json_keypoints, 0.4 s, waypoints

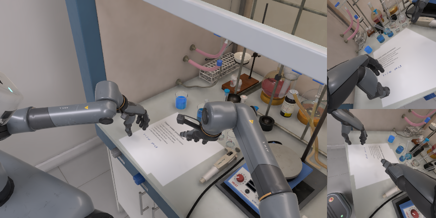R 513 -155 123, -39 10 -91, 89 31 -35, 27, tips 59 103 74, 33 140 100, 6 153 102, -22 144 97. L 589 95 72, -6 2 -100, -94 33 7, 45, tips 17 -17 124, 26 -78 125, 6 -79 124, -16 -80 121. Camera -49 -346 799, 69 35 -63, 46 -89 1
{"right": {"points": [560.2, -166.7, 232.6, 492.5, -162.1, 130.9, 533.9, -147.8, 114.7], "thumb": [58.6, 103.0, 73.9], "index": [32.9, 139.9, 100.2], "middle": [5.6, 152.6, 101.7], "ring": [-21.9, 144.3, 97.2]}, "left": {"points": [597.1, 92.7, 191.7, 558.6, 105.6, 74.2, 620.2, 84.1, 69.8], "thumb": [17.1, -16.6, 123.6], "index": [26.4, -77.9, 124.6], "middle": [5.6, -79.2, 124.3], "ring": [-15.6, -80.5, 121.1]}}

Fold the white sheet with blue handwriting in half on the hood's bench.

{"right": {"points": [573.0, -156.9, 183.3, 501.7, -152.2, 84.1, 542.4, -136.7, 66.6], "thumb": [57.7, 103.5, 74.0], "index": [33.8, 142.6, 96.6], "middle": [5.6, 152.3, 102.0], "ring": [-22.3, 144.3, 97.2]}, "left": {"points": [597.1, 91.3, 188.6, 556.4, 105.1, 71.2, 622.1, 82.1, 66.5], "thumb": [17.2, -14.0, 123.8], "index": [26.4, -80.1, 124.7], "middle": [5.6, -80.5, 124.5], "ring": [-15.8, -80.3, 121.1]}}
